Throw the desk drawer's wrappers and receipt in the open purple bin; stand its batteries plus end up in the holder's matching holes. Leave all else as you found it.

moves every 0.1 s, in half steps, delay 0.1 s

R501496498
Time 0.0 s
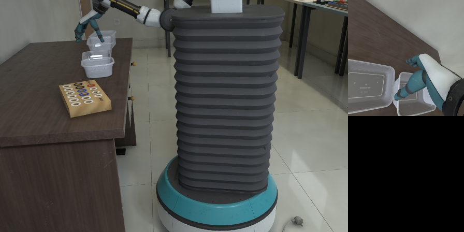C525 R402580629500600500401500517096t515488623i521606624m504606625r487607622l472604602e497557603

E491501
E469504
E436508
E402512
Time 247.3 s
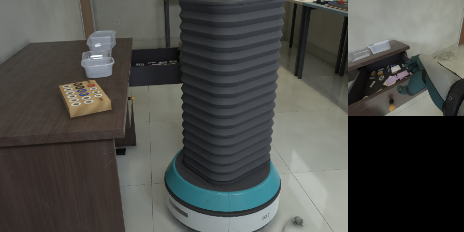C525 R509600723443565450418463544060t515509624i521584625m504584625r488585622l472587610e538525688

R399488515579446509500
R400496512579446509500
R410504510576450509500
R421508508571454508500
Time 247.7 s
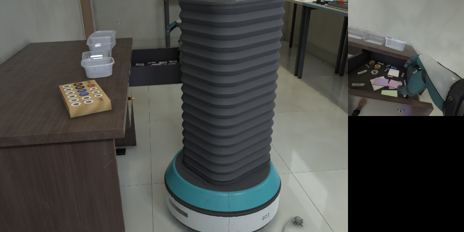C525 R491601727453583470415448490060t515509624i521584625m504584625r488585622l472587610e526520693

R436506505562460506500
R449504503551466504500
R464502500537476504500
R476500500524482503500
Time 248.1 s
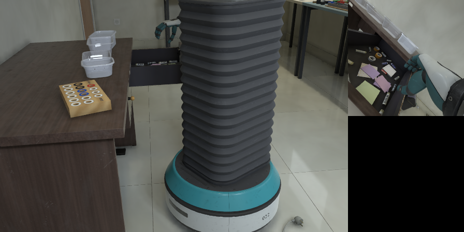C525 R481603730455589488423455455060t515509624i521584625m504584625r488585622l472587610e519515696

R488498496513490501500
hold
hold
hold
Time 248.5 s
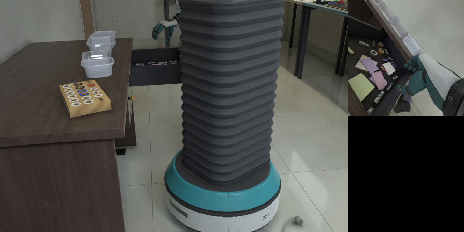C525 R479604731455589493426458447060t515509624i521584625m504584625r488585622l472587610e518515696

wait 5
R499492491
R499490491
hold
hold
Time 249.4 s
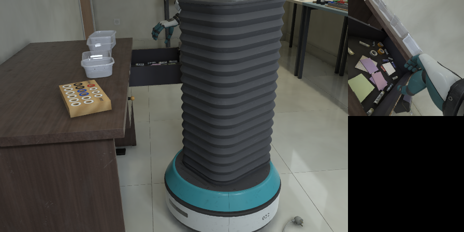C525 R479603730455589493426458447060t515509624i521584625m504584625r488585622l472587610e518513697

hold
Ri500501500
Rt500496501i499506501m500489496r500495499l501499500
Rt500489501i497513501m501471482r500477491l502484500
Rt500483500i495517499m502464465r501458469l505464488
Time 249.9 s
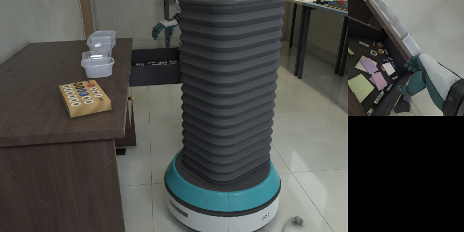C525 R479603730455589493426458447062t515504625i520592626m504569618r488576619l473582610e518513697

Rt500484498i496514497m502476460r502464453l507455464
Ri497507498m501489474r502482461l503472453
Rr501497480
Rm500499493l500500488
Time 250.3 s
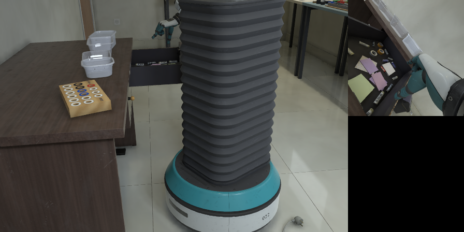C525 R479603730455589493426458447071t515488623i515604624m506544580r490540571l478538564e518513697

Rr500500495l501501496
Rr500500498l501500498
Rr500500498l500501498
Rr500500499
hold
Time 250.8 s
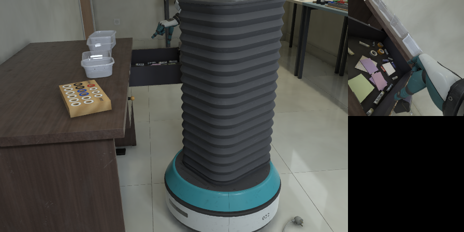C525 R479603730455589493426458447072t515488623i515605624m506544574r490540567l478539560e518513697

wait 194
R496496493487516499500t500517501i500488501
R489498491473532496500
R485502488456550496500t500514500i500487500
R479502487443562495500t500502500i500493500
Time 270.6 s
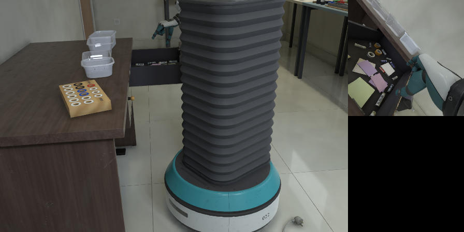C525 R477604729455589488419454463050t515503624i515593625m506544574r490540567l478539560e520513697

R480504489433572494500t500510500i500489500m500500499r500500499l500500499
R480502489427574496500t500505500i500494500m500499500l501500500
R482504491422574500500t500513500i500490500m500500499r500500499l501500499
R483504490419572502500t499500500i500501500m500500501l500500501
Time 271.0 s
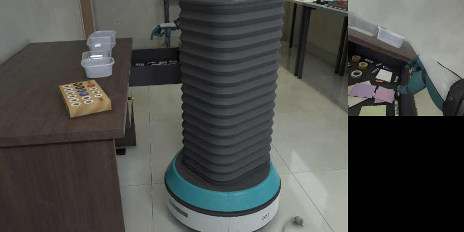C525 R473605727446579470417456533035t515512624i515581625m506543574r490540566l479539559e525513697

R483504490417572503500t500498500i500502500
R486504490418570505500
R488506489419568509500t500498500
R489508488416566511500l501500500
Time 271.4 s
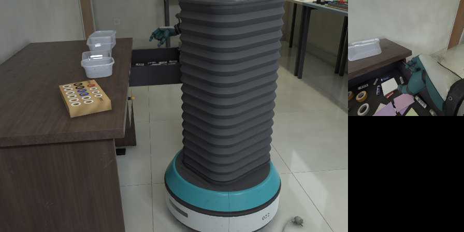C525 R470606726430560461442483579038t515511624i515583625m506544575r490540566l478539560e530513696

R492508488415564514500
R492506488415564517500
R494508485416564518500
R493508483417564520500
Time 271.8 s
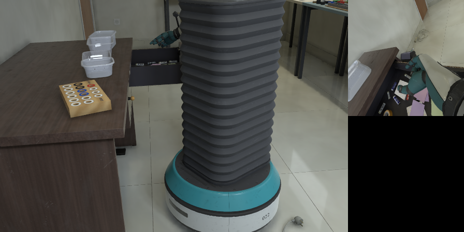C525 R467607724407527474485538591038t515510624i515583625m506544575r490540566l479539560e533514695

R493508483418564522500
R495508482418564525500
R497510481420566528500
R498510482424562527500
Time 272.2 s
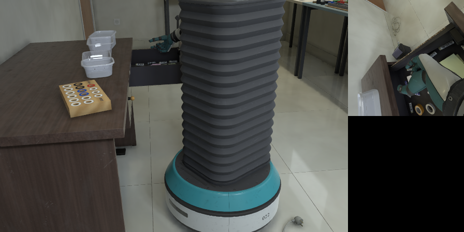C525 R466609722400505508509580559038t515510624i515583625m506544575r490540566l479539560e535514695

R498506487450542519500
hold
R499496496497502502500
R499494498
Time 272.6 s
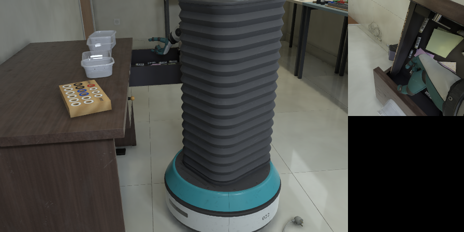C525 R466610722403501526511592537038t515510624i515583625m506544575r490540566l479539560e535514695

hold
hold
R499502491472526512500
R498508487444552524500
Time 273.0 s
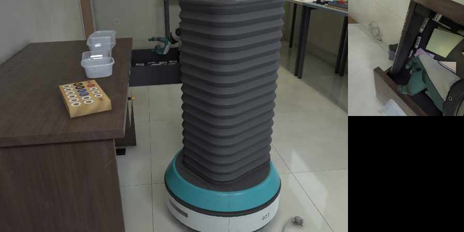C525 R466610722405500530510594532038t515510624i515583625m506544575r490540566l479539560e535514695

R498510479428568532500
R498510479427572535500
R499508477431574537500
R500508478434576538500
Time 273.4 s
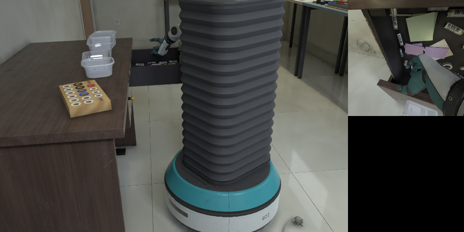C525 R466612720424503565494599488038t515510624i515583625m506544575r490540566l479539560e534515695

R503508479438578540500
R504508478440580540500
R506508477443582541500
R507508478448582540500
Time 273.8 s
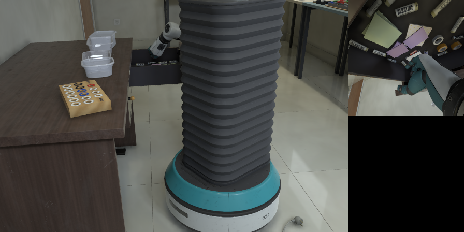C525 R469616717469525592450578462038t515510624i515583625m506544575r490540566l479539560e532515695

R510510479452586543500
R513510479456588542500
R516510482462590543500
R519510482466590542500
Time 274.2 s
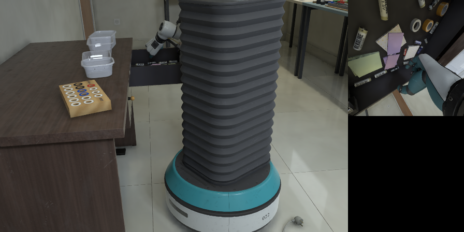C525 R472619714507548588418552478038t515510624i515583625m506544575r490540566l479539560e530517694

R523510480469594543500
R525510480472594541500
R526510482476596540500
R528512481481596540500
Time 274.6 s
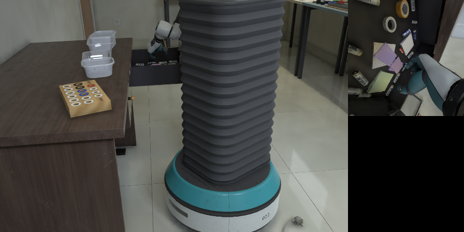C525 R478622709538570560407527527038t515510624i515583625m506544575r490540566l479539560e529518694

R530512480485598539500
R534512479490600538500
R536510478495600535500
R538510477498600533500
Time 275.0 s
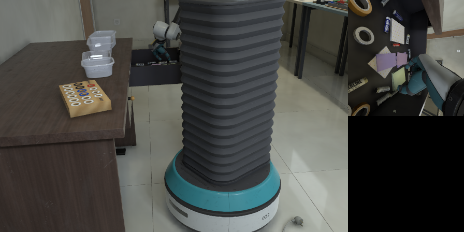C525 R485626704544587520445509583038t515510624i515583625m506544575r490540566l479539560e528520693

R536510475503598529500
R538510477505592525500
R533508478506578520500
R527506479507564517500
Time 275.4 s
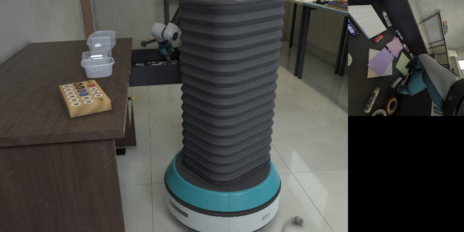C525 R492629699534594499496503600038t515510624i515583625m506544575r490540566l479539560e528522692

R519504485505548511500
R514502488504534507500
R507498493502518503500
hold
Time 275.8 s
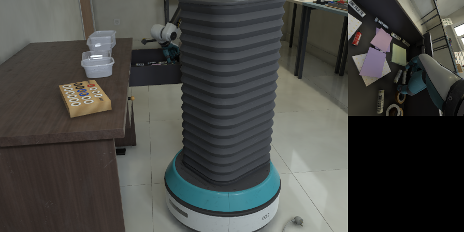C525 R495630696526596493526500597038t515510624i515583625m506544575r490540566l479539560e527523691

hold
R499496498502500499500
hold
hold
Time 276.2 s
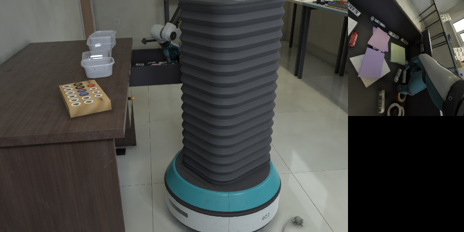C525 R495630696525596493527500596038t515510624i515583625m506544575r490540566l479539560e527523691

R500498500
hold
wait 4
R500498500
R498500501
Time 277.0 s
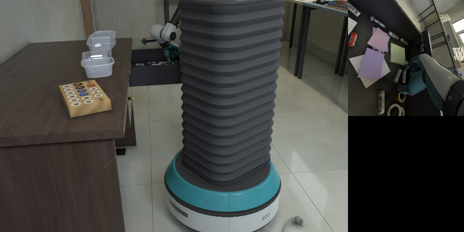C525 R495630696525596493527499596038t515510624i515583625m506544575r490540566l479539560e527523691

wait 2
R501496497
hold
R499502498
R497514499498504501500
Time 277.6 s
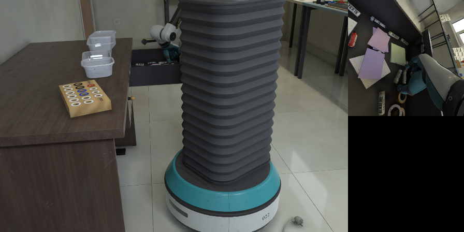C525 R495631697526596493527499596038t515510624i515583625m506544575r490540566l479539560e527523691

R497526499
R499528498
R498524497
R499516498501502502500
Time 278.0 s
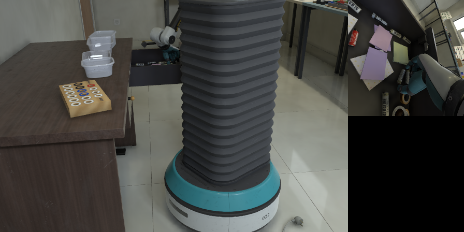C525 R494636697525597492529500596038t515510624i515583625m506544575r490540566l479539560e528529687

R501510497
hold
hold
hold
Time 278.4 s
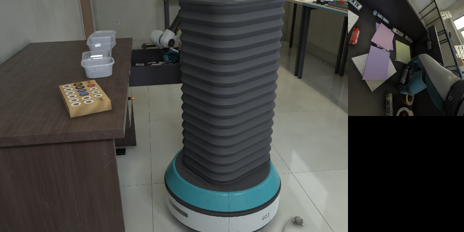C525 R494638697524597492530500595038t515510624i515583625m506544575r490540566l479539560e529530686

Rt500505500i500494500
hold
hold
Rt501504500i501495500
Rt501504500i501495500
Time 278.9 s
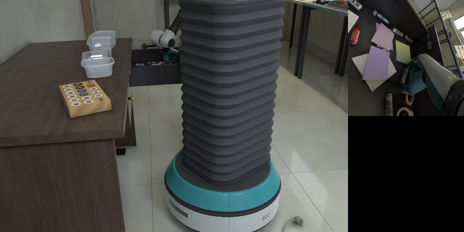C525 R494638697524597492530500595034t514513624i514580625m506544575r490540566l479539560e529530686

Rt501499500
Ri500495500
hold
Ri500495500
Rt501501500i501499500
Rt501506500i501494500m500500499l500500499
Rt501511499i501490499m500500497r500500497l500500497
Rt502513499i502487499
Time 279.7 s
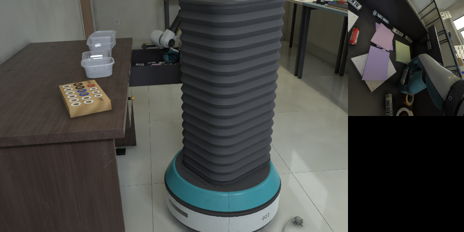C525 R494638697524597493530500595031t514514624i515577625m506544574r490540565l479539559e529530686

Ri502488498m500500497r500500497l501500497
Ri502487498m500500497r500500497l501501497
Rt501511499m500500497
Rm500500497r500500497l500500498
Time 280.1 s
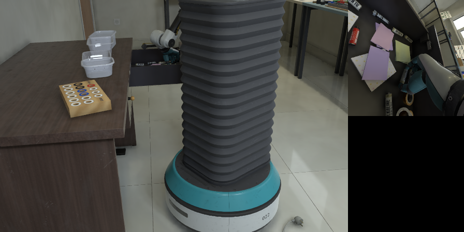C525 R494638697524597493530500595029t514516624i515576625m506544570r490540561l479540555e529530686

Rm500500497r500501497l500500498
R499490496
R499474496499498498500t501512498m501500497r500501498l500501498
R488452493501486497500
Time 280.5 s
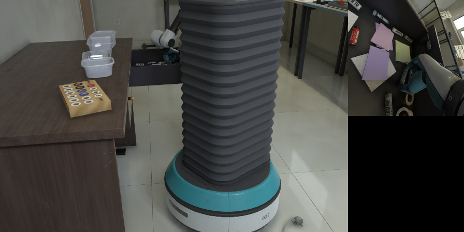C525 R494637697524597492530500595029t514516624i515576625m506544566r490540558l479540553e528529687

R473434489501468494500m500500497r500501499
R452428479502446489500
R435430472503426483500m500501499r499501499l500501499
R423434465508416483500
